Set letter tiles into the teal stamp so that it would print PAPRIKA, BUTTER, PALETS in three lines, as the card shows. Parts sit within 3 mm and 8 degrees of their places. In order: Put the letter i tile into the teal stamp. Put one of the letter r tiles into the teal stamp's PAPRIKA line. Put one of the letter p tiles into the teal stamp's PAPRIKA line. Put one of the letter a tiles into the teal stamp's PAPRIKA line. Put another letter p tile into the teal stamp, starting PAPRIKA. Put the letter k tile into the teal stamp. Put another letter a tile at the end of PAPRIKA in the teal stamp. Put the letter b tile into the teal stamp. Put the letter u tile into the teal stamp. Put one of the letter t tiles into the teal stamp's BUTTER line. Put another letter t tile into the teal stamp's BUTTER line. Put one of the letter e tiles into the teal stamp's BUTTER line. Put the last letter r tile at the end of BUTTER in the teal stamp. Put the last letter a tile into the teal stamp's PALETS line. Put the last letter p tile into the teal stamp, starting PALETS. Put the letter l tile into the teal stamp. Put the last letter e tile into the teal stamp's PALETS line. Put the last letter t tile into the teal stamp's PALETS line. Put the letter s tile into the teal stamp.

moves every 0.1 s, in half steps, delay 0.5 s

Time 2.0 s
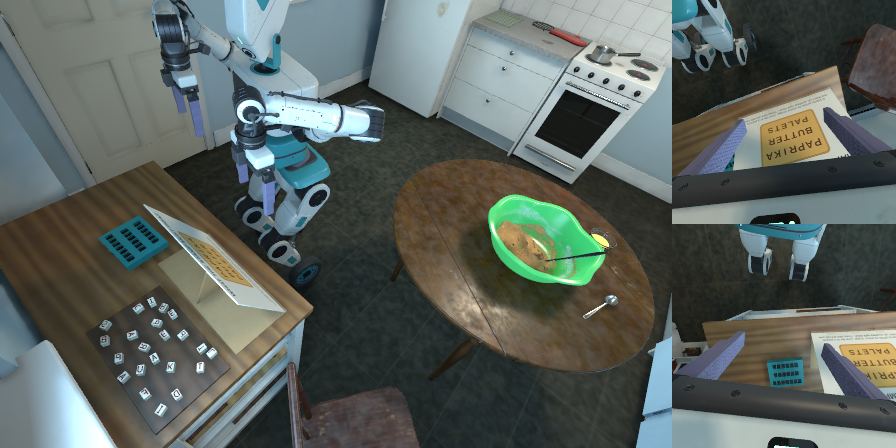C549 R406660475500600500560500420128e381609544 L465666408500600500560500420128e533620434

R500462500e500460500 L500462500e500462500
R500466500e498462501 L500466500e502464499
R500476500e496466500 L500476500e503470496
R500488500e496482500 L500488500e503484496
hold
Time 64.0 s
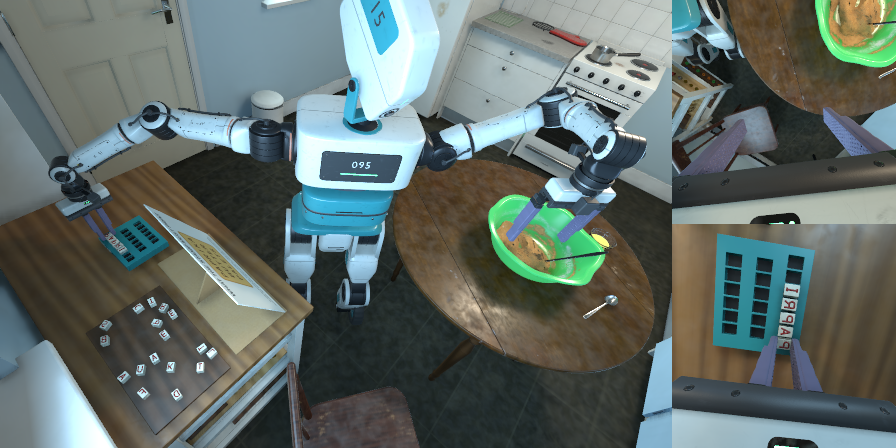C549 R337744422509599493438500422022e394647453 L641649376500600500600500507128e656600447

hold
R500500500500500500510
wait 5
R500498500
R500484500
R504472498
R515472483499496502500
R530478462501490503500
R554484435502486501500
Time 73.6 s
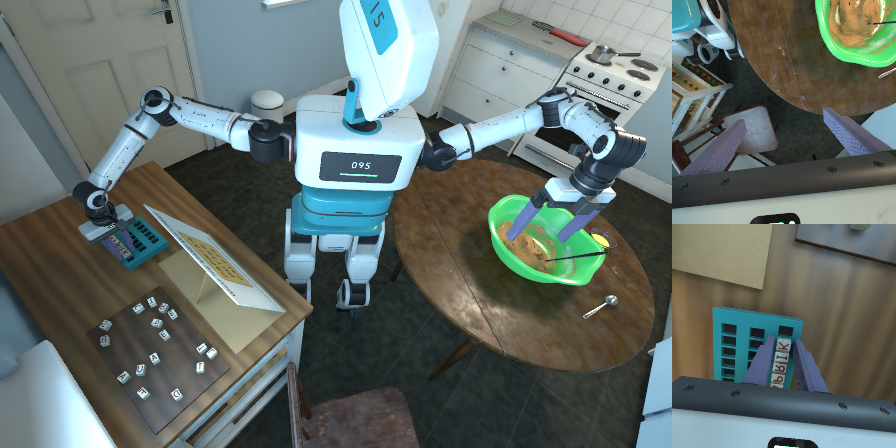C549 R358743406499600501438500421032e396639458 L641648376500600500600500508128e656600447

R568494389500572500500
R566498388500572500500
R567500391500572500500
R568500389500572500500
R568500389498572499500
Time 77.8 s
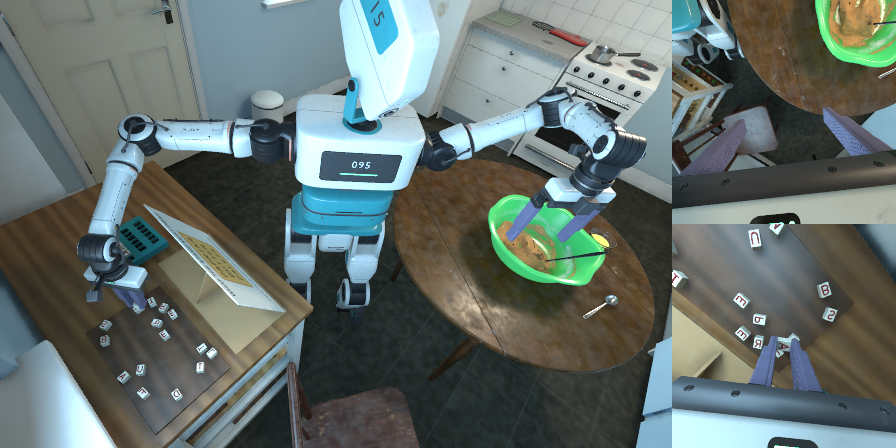C549 R385735361500600500400500505022e392642428 L641649376500600500600500508128e656600447

R450510585502444501500e514496551
R463508560502460501500e508496529
R478508536502474501500e505498515
R490504517
R497502505500496500500
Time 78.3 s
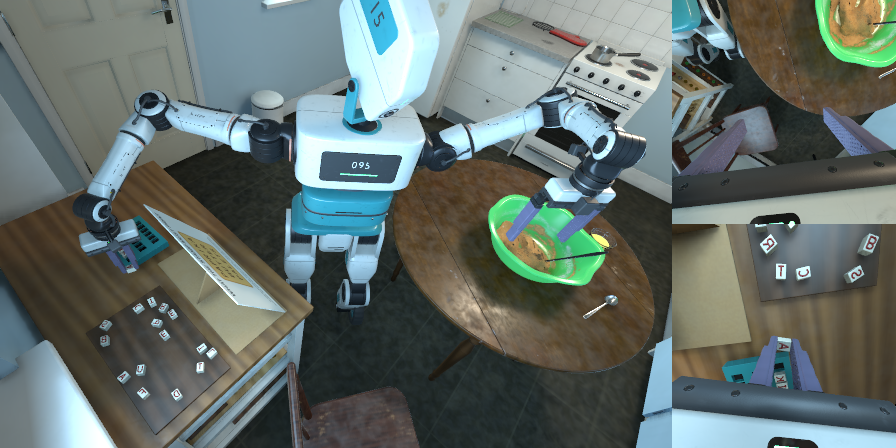C549 R369736391500600500419500442022e394639452 L641649376500600500600500508128e656600447

R500500500
hold
R501502498
R501512498
R501522498
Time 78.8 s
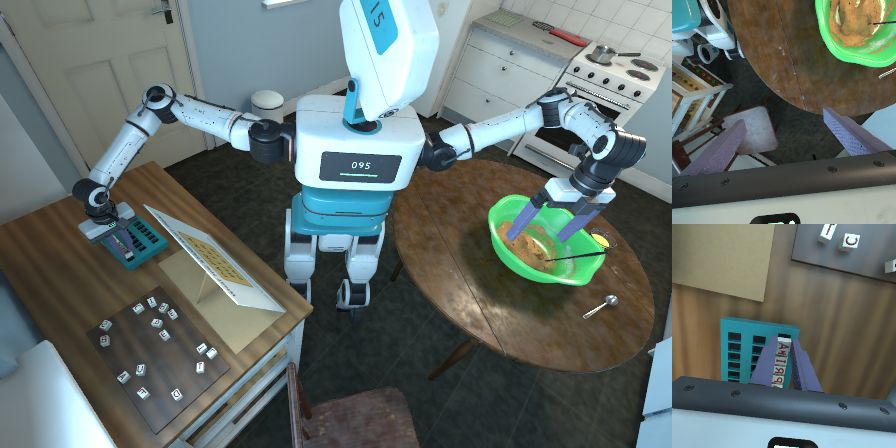C549 R362738402499600501437500422022e396638460 L641649376500600500600500508128e656600447

R501522498
R500520500
R500516500
R500512500
R500508500
hold
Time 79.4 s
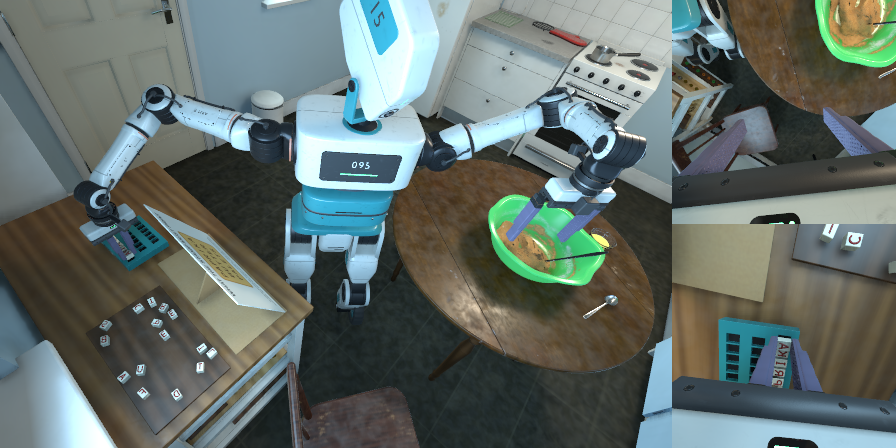C549 R362741402500600501438500422022e396638459 L641649376500600500600500507128e656600447

hold
hold
R500502500
hold
hold
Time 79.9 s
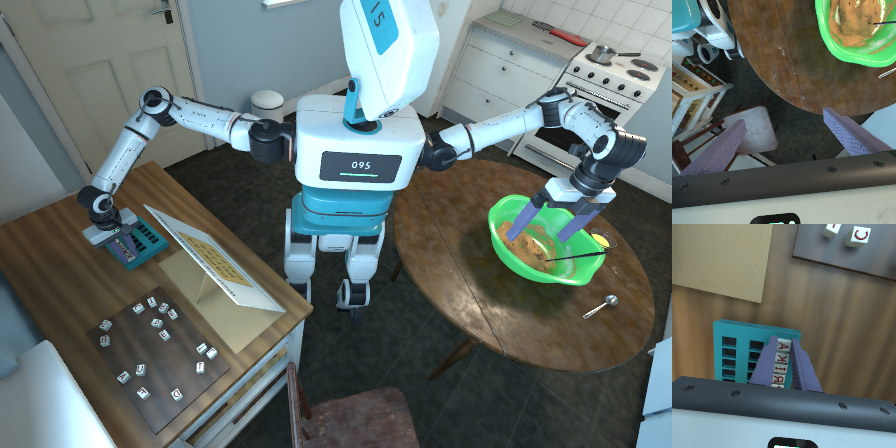C549 R362744402499600501438500422022e395639457 L641649376500600500600500507128e656600447

hold
R500500500
hold
hold
hold
R500500500500500500510
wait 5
R500498500
R500484500
R500472496500502500500
R503472480498518499500
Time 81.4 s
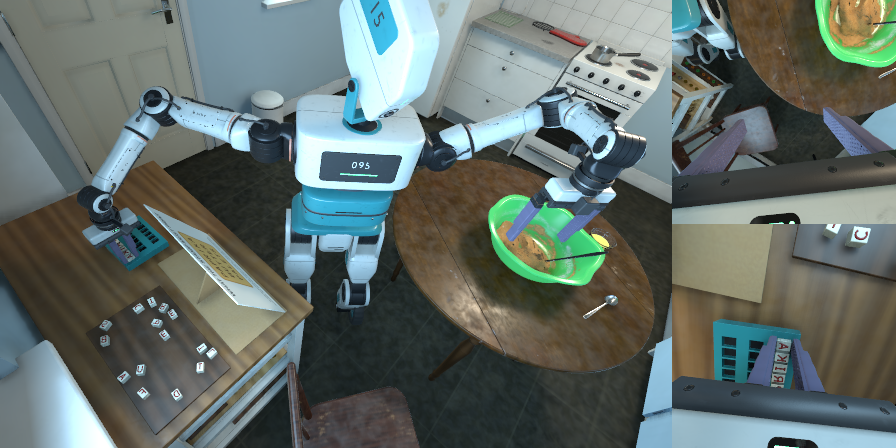C549 R362744402499600501438500422032e395639457 L641649376500600500600500508128e656600447

R507478458498538499500
R511484425497566498500
R512488400495588497500e485512437
R513494391495596497500e486518428
R514498389494598499500e491516424
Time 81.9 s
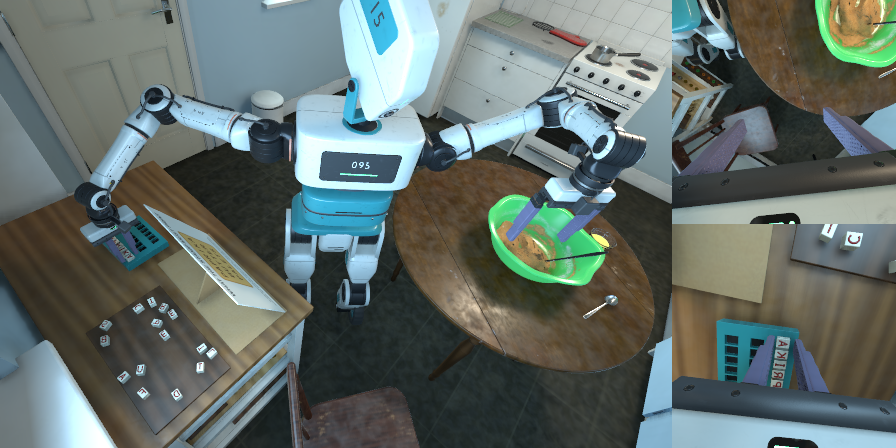C549 R362740401499600500436500423032e396638459 L641649376500600500600500507128e656600447

R513500391494598501500
R513502391494598501500
R512506392493598503500
R511508394495594504500
R509512405495586504500
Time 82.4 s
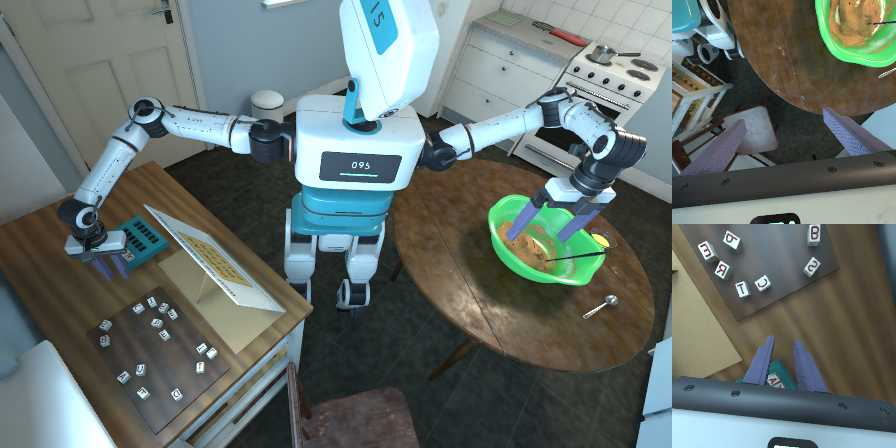C549 R365737377501600496401500486032e393640445 L641648376500600500600500507128e656600447

R508514418495576504500
R505514442497554505500
R505512465498532503500
R501506487499514502500
R499502497499504502500
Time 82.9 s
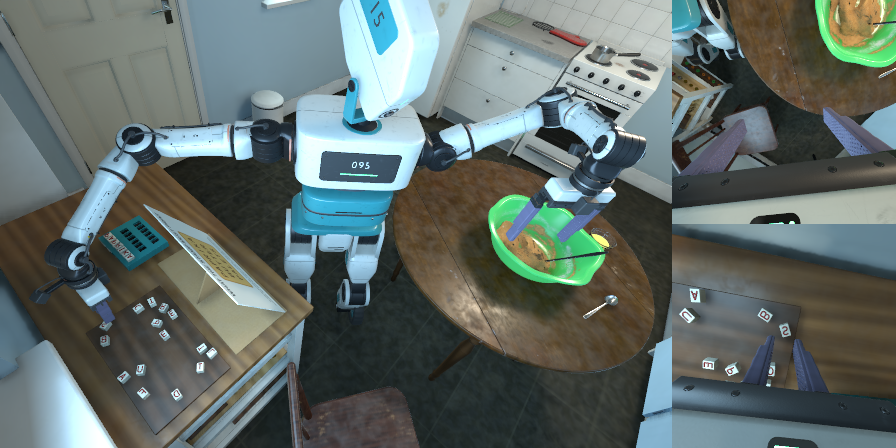C549 R368738347494600494428500570032e393644421 L641648376500600500600500507128e656600447

hold
hold
R500514500
R498528499
R498530499
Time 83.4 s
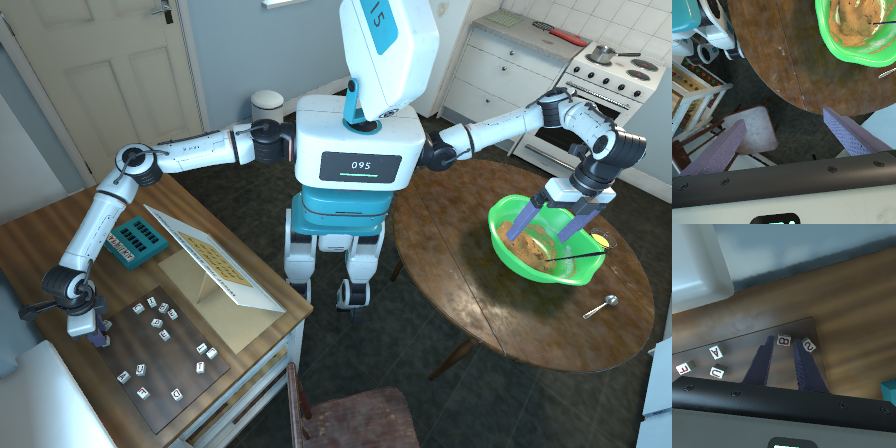C549 R369741336490599496458500591032e398647406 L641649376500600500600500507128e656600447

R499522502500502500478
R500512500
R500506500
hold
hold
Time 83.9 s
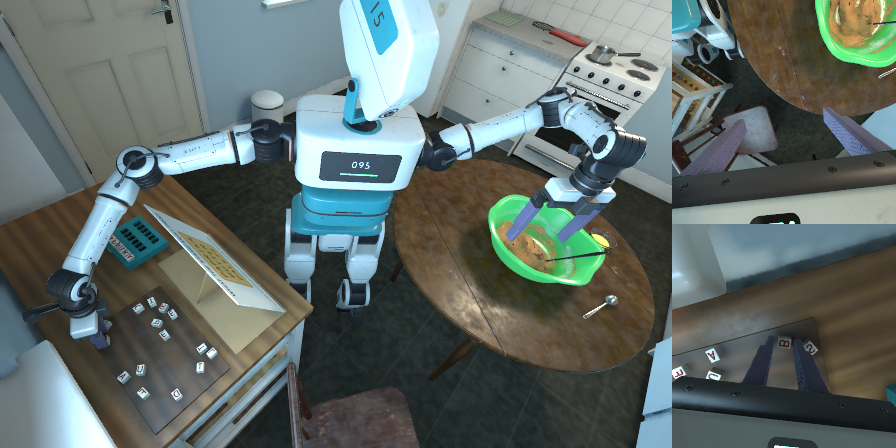C549 R369745336490599495458500591032e398648405 L641649376500600500600500508128e656600447

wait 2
R500478500
R501454503500498500500
R496450518500488500500
R489462540500474500500
R479474572501454498500
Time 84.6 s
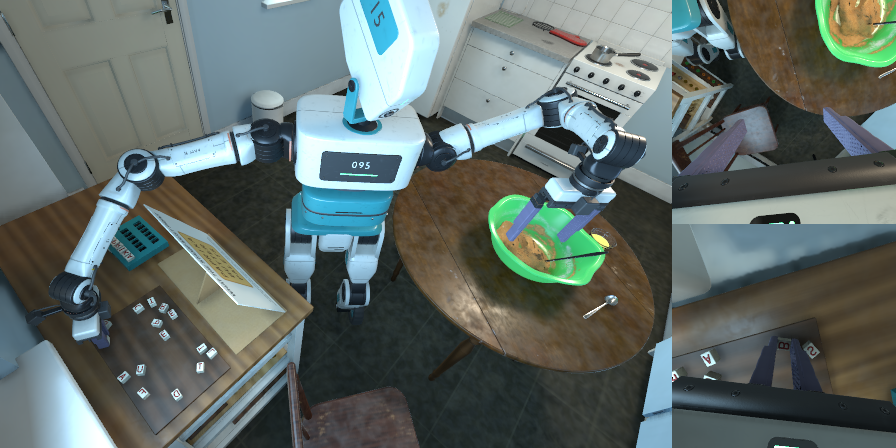C549 R369747336489599495459500591022e399649404 L641649376500600500600500507128e656600447

R473482598501436498500
R471490612501430498500
R473494613501430498500e493486606 Le500500500
R471498612501428498500e500492599
R471502612501428498500e507494589
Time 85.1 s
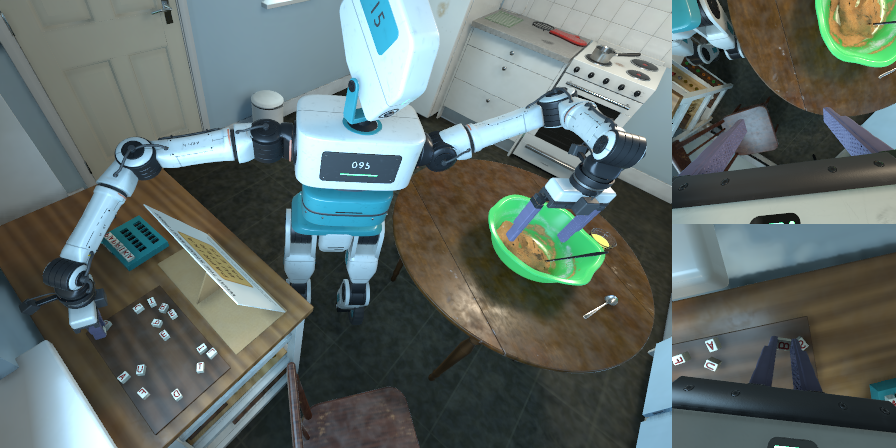C549 R368738341489599494450500587022e395645413 L641649376500600500600500507128e656600447

R472502614501428498500e513492583
R473500613500428500500e515494575
R471500612500428500500e517498567
R471502612500428500500e517506557
R470504613502428501500e516510550
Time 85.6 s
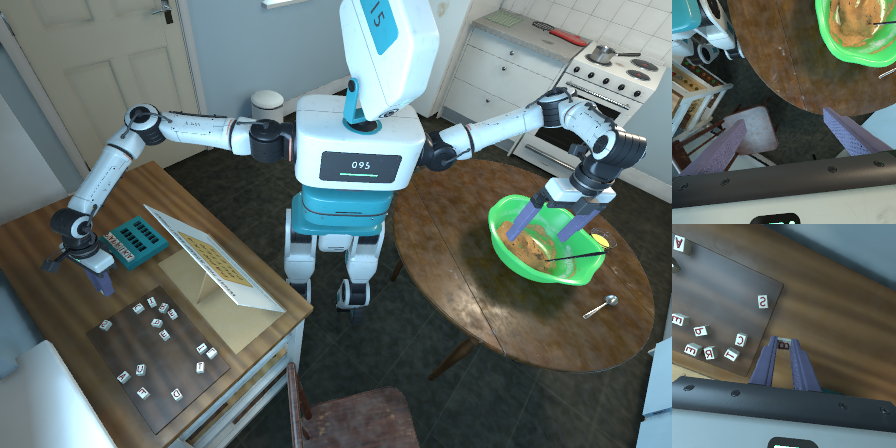C549 R361735370495599489408500539022e392641441 L641649376500600500600500508128e656600447

R471506612502430501500e516510543
R474508604501434498500e514512527
R478510590500442500500e511512523
R484510565502458501500e508512514
R489508540502474501500e501504503
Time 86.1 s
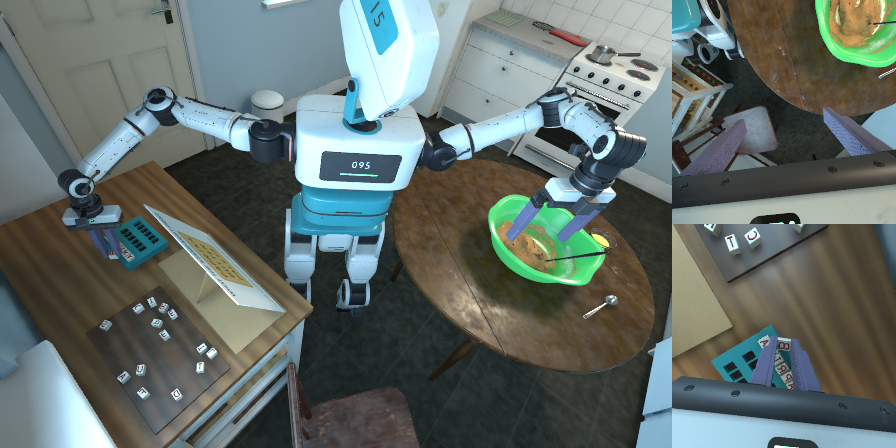C549 R353735402503599488404500472022e397640462 L641649376500600500600500508128e656600447

R494504517
hold
hold
hold
R501512498500498500500
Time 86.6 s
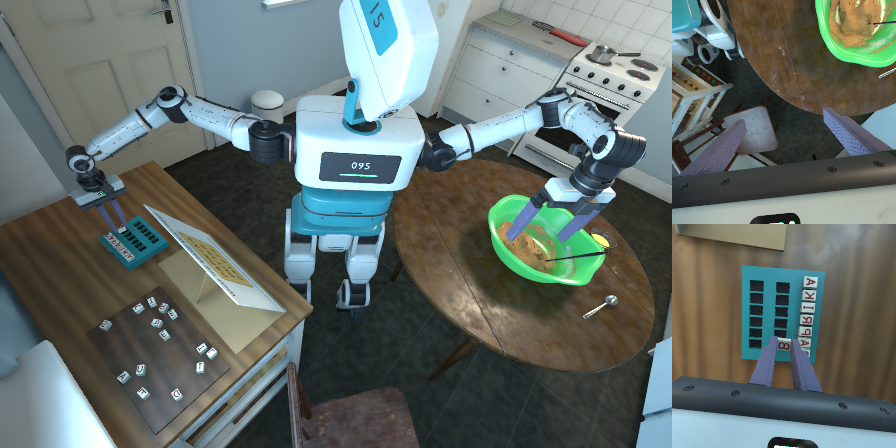C549 R347737427509599492434500425022e401644470 L641648376500600500600500507128e656600447

R501522498
R501524498
R500520500
R500516500
R500512500
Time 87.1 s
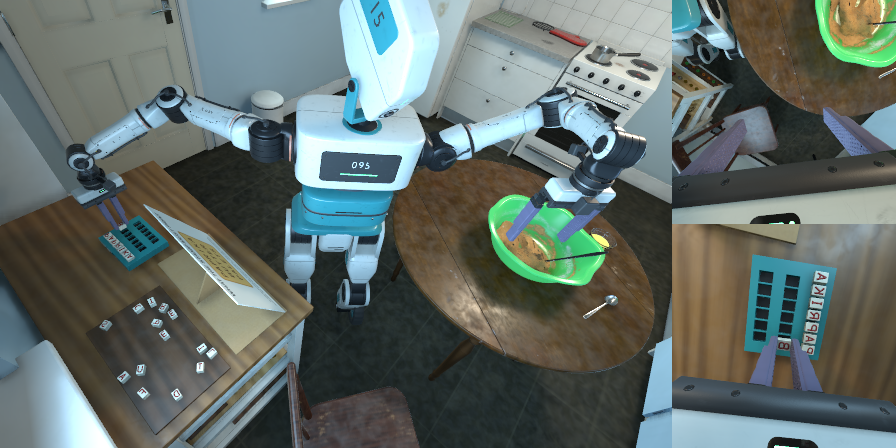C549 R346738430509599493438500422022e400643470 L641649376500600500600500507128e656600447

R500508500
hold
hold
hold
R500502500
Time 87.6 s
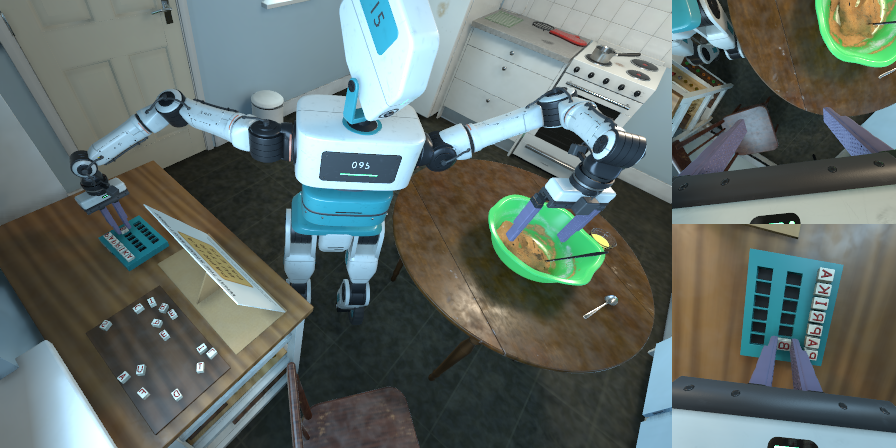C549 R347744429509599493438500421022e400646468 L641649376500600500600500507128e656600447

hold
hold
hold
R500500500
hold
hold
hold
R500500500500500500510
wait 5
R500498500
R500484500
R502470497
R510470480502496501500
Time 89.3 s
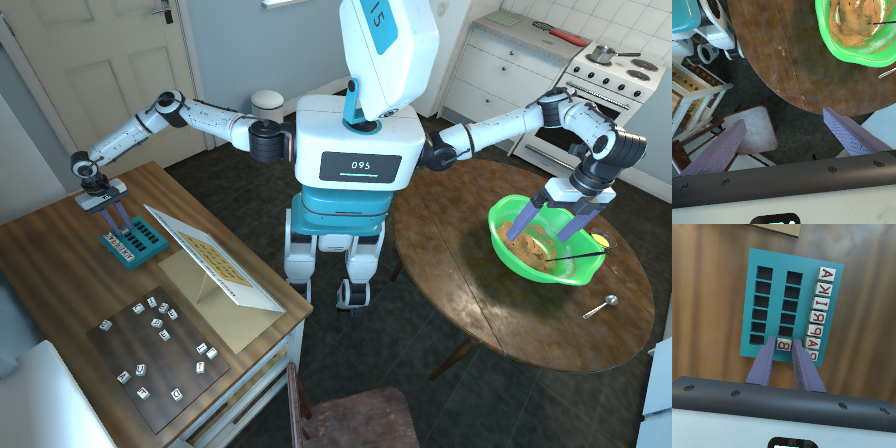C549 R347744429509599493438500421032e400646468 L641649376500600500600500508128e656600447

R521478459502490501500
R535484428502484501500
R546490406501480503500e488492474
R552494396501478503500e485498463
R553496394502478501500e483500452
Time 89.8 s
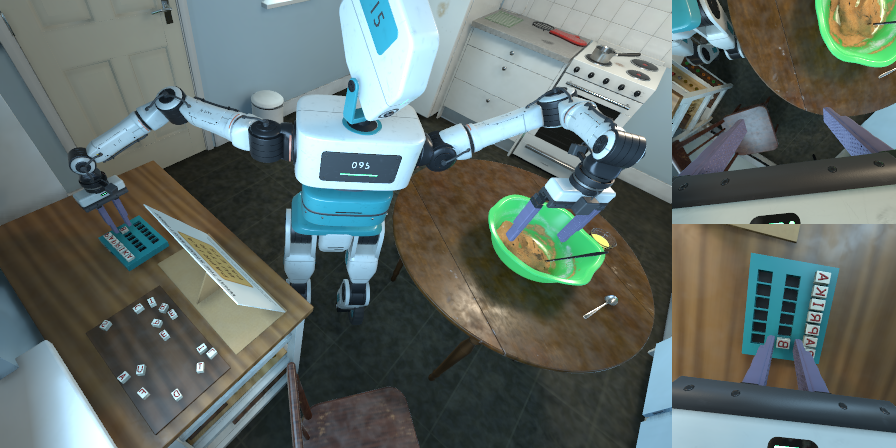C549 R347740429509599493438500421032e400644469 L641648376500600500600500507128e656600447

R550500395502476501500e482500442
R550500395501476503500e481504439
R550500395501478503500
R553500394501478503500
R552500396501476503500
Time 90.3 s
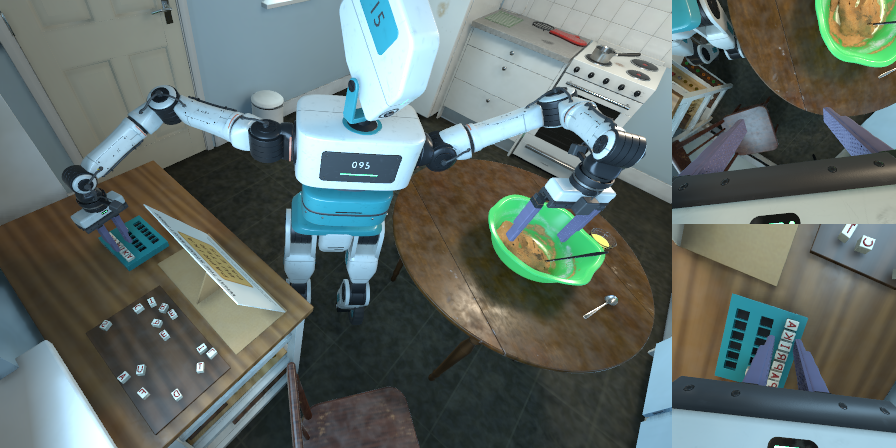C549 R358736405508600496453500412032e398641463 L641648376500600500600500507128e656600447

R550500395500476504500
R550500395500478504500
R550500395498478503500
R550500395499478502500
R550502395501476503500
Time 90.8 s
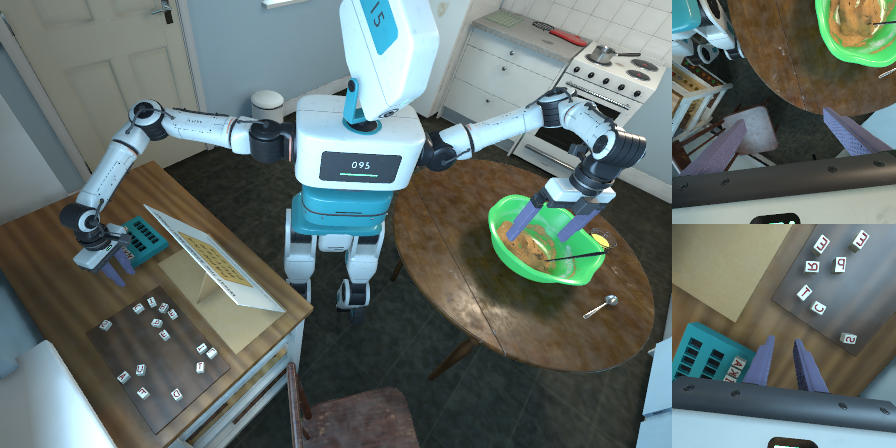C549 R372736376506600499474501404032e393641444 L641649376500600500600500507128e656600447

R552506393500476504500e531508399
R549510397498478503500e539506402
R544510405498480503500e545506408
R538514420498482503500e544516424
R527514441498488503500e536516445
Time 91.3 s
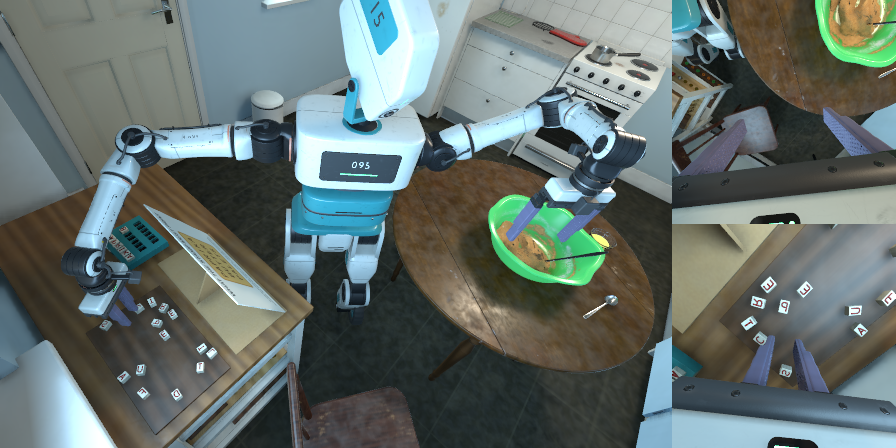C549 R386737347503600500495501400032e394643419 L641648376500600500600500507128e656600447

R516512466499494502500
R507506485
hold
hold
hold
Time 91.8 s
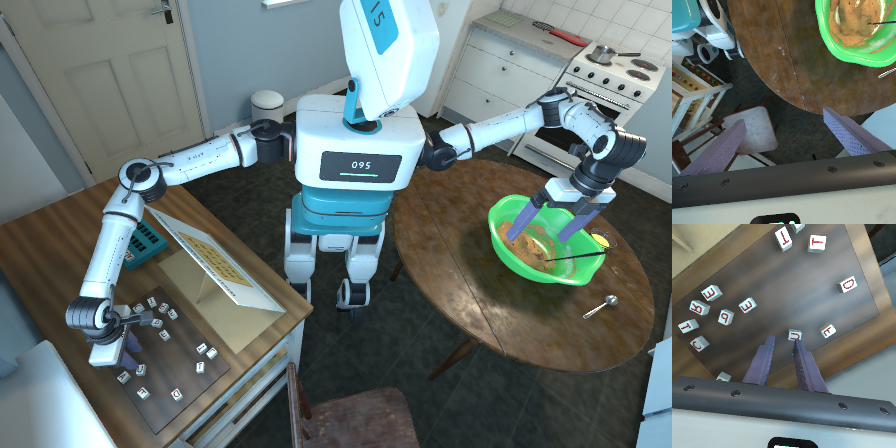C549 R398740321500600501515501401032e405647393 L641649375500600500600500507128e656600447

R498514499500498500500
R498528499
R500530500500498500500
R500522500499500502478
R500512500
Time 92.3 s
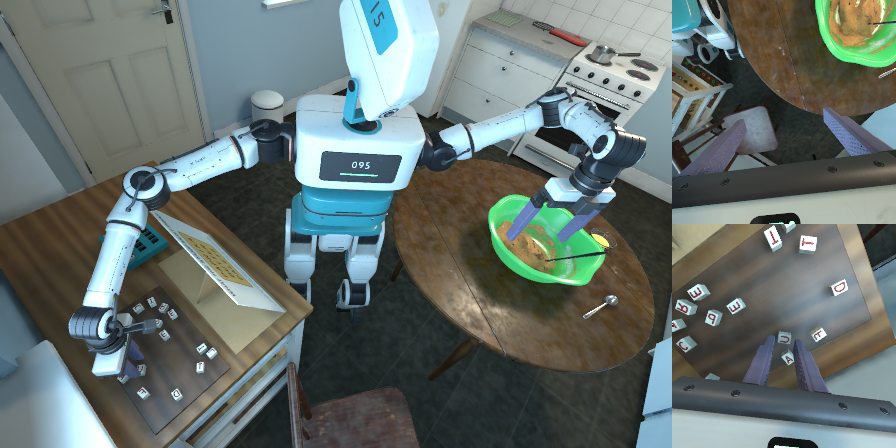C549 R399741318500600500516500401032e408648388 L641648376500600500600500507128e656600447

R500506500500500500500
hold
hold
hold
hold
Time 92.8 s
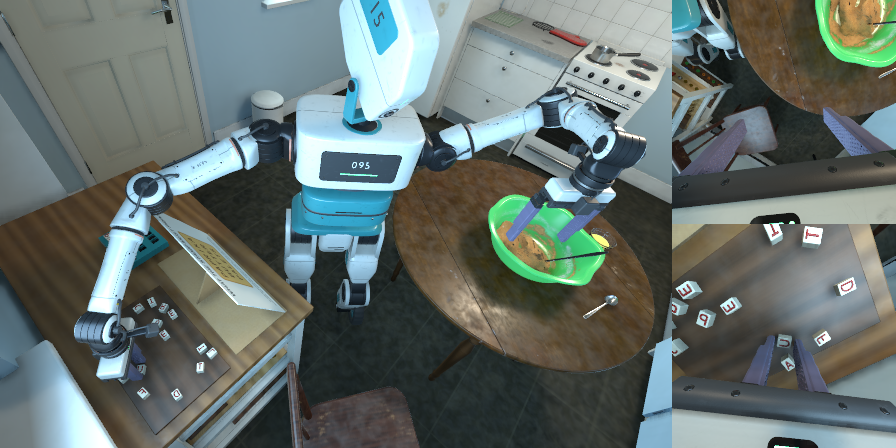C549 R399747318499600500517500402032e409651387 L641649376500600500600500507128e656600447

R500500500
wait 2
R500476500
R498454503500502500500
R494452517500516500500
R485462536500536500500
R472474560501564498500
R461482582501588498500
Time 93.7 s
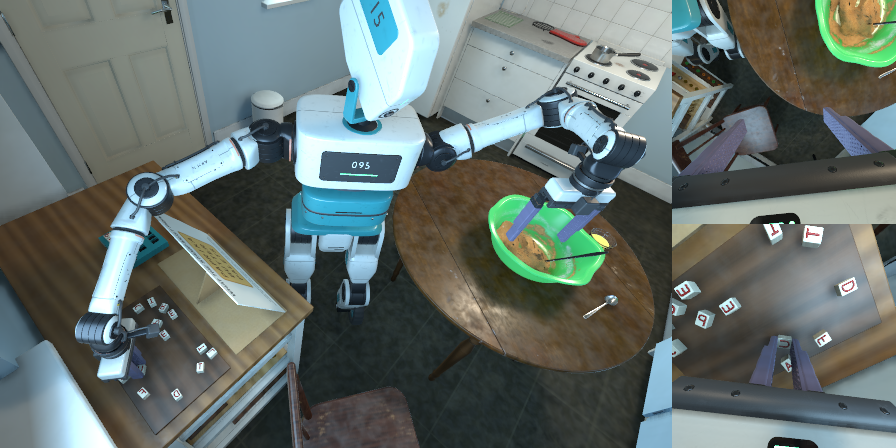C549 R399747318499600500518501402022e409651387 L641649376500600500600500507128e656600447

R458490591500598500500
R460496593500600500500
R458498591501600498500
R457500593501598498500
R457502593501598498500
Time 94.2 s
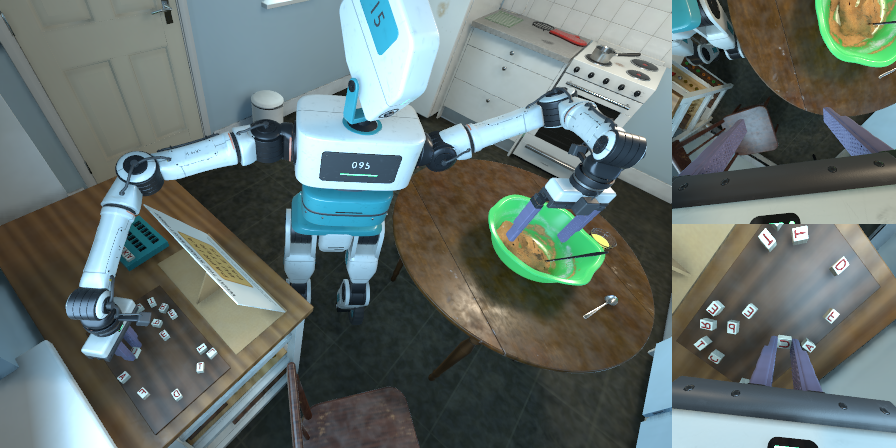C549 R395736328499600500480500402022e402645397 L641649375500600500600500507128e656600447

R458502591500600500500
R458500591500600500500e495500584 Le500500500
R459500594501598498500e501504583
R460500593501598498500e504498578
R458500591503600499500e510496572
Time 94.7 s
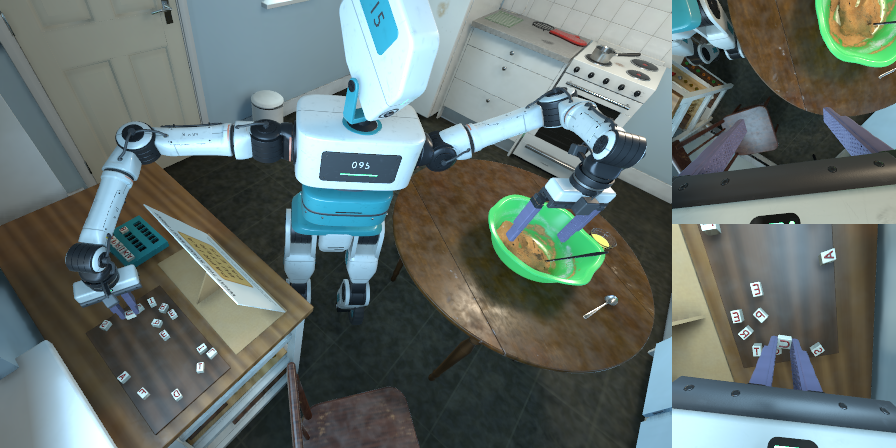C549 R383735354500600500409500459022e393643422 L641649376500600500600500508128e656600447

R458500591502600501500e513496571
R458500591502598501500e516496569
R457502593500598500500e517494564
R458502591500600500500e519494556
R458504591502600501500e518498551
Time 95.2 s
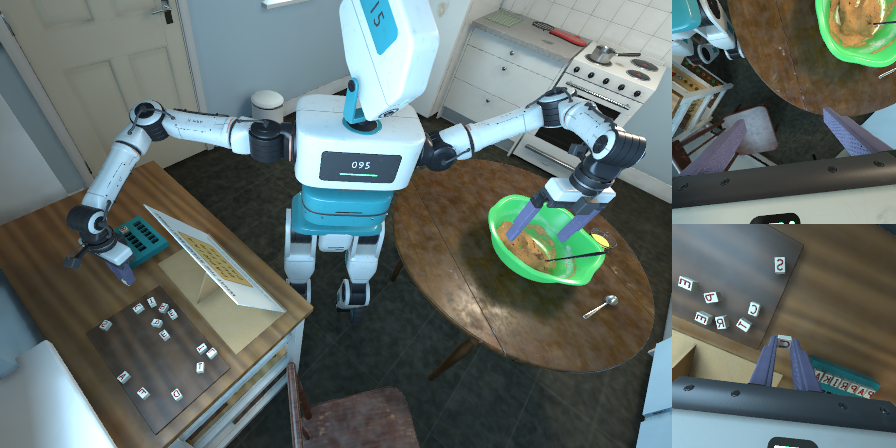C549 R371735380501600500414500551022e393642445 L641649376500600500600500507128e656600447

R459506590502596501500
R461508582500588500500
R465508572500576500500e512500526
R475508553502556501500e507506519
R486508531502534501500e505504510
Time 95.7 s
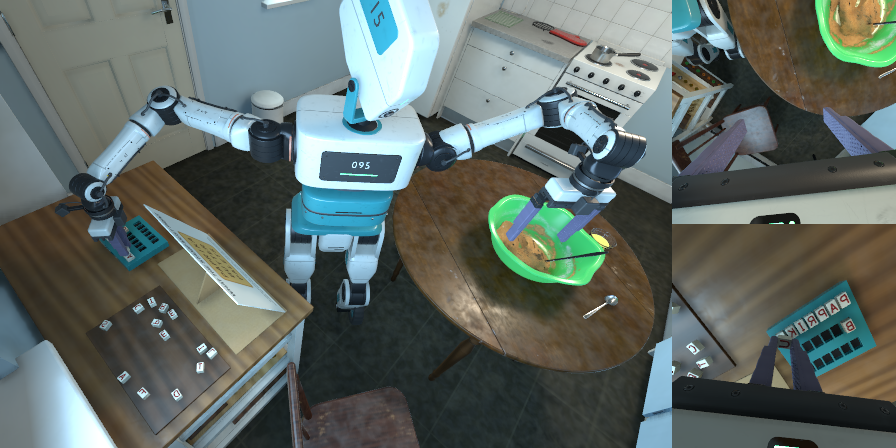C549 R360735406501600500493500600022e397641463 L641648376500600500600500508128e656600447

R493504515500516500500e501500503
hold
hold
hold
R501512498500500500500
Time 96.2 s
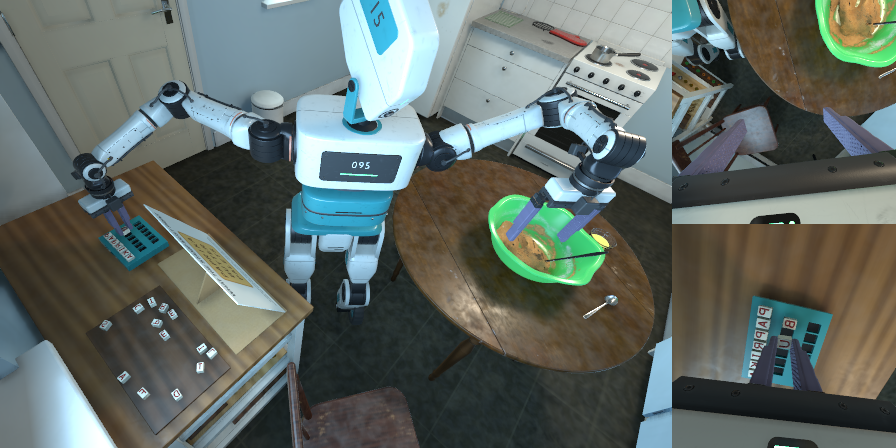C549 R351738425500600500559500581022e402641472 L641648376500600500600500507128e656600447

R501524498
R499524497
R498520499
R500516500
R500512500
